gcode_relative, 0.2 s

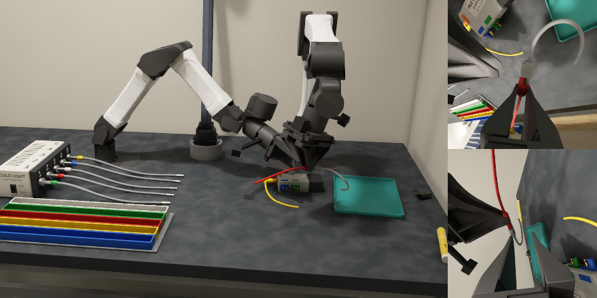R 311 243 102, 64 71 -29, -6 -34 -94, 32. L 360 273 123, 5 -31 -95, 76 63 -16, 16. Camera 1440 141 575, -93 -6 -36, -6 100 0

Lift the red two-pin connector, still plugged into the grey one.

T1 G91 G1 X-0.3 Y1.6 Z0.5 A-0.1 B-0.4 C0.5 S31.8
T2 G91 G1 X0.0 Y0.0 Z0.0 A0.0 B0.0 C0.0 S5.9
